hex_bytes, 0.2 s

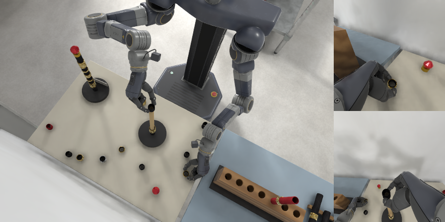R -28 845 340, 50 77 -41, -64 0 -77, 11, tips 15 28 124, 16 63 126, 7 45 62, -10 43 56, -22 42 51. L 147 1189 143, -60 77 -23, -36 0 93, 15, tips 16 -24 124, 15 -67 125, 7 -43 74, -10 -40 66, -21 -39 60. Base. Camera 1202, 4 93 36, 100 -4 0

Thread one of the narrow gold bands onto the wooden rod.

70D806925800800800FFF8008008008008008008008008008008008008008008008808087737ED804815FFF80D7A57E780D85D7E68018017D78008027DB8028007E4800800800
